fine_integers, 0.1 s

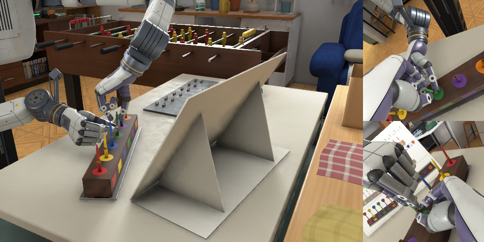R 439 127 73, 62 73 -28, 76 -65 0, 0, tips 15 37 123, 16 54 125, 6 45 65, -10 42 57, -22 41 52. L 444 133 107, 2 2 -100, 79 61 3, 3, tips 16 -33 125, 16 -60 125, 7 -42 72, -10 -41 65, -22 -39 59. Base. Camera 1098 -397 448, -58 71 -40, 78 63 0
43894,12732,7315,-19703,-9159,-14826,0,1456,3696,12334,1645,5427,12519,612,4495,6489,-1020,4237,5726,-2166,4093,5241,44382,13347,10723,13846,28082,418,328,1550,-3308,12455,1554,-6027,12516,667,-4245,7227,-1026,-4079,6478,-2182,-3916,5886,0,0,0

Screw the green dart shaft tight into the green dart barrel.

43925,12761,7324,-19711,-9150,-14836,14,1511,4311,12141,1687,4882,12341,608,4443,6468,-1046,4176,5775,-2107,4014,5313,44458,13385,10772,6582,30573,239,341,1588,-3318,12458,1549,-5930,12502,664,-4292,7311,-1028,-4077,6488,-2082,-3907,5973,3,-4,-1
